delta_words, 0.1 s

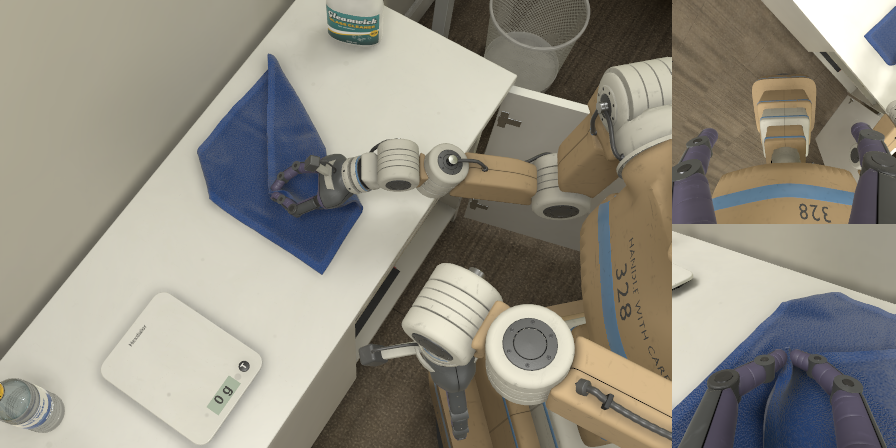R -134 1228 542, -85 53 4, 5 1 100, 0, tips 0 -5 145, 0 12 147. L 96 885 176, 7 100 1, -20 0 98, 126, tips 0 75 146, 0 -74 147. Camera 1996, -3 93 37, 100 3 0

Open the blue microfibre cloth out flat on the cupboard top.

R right 5 up 14 away 3 tipaway 0 close 1t500529479i500453464 L right 0
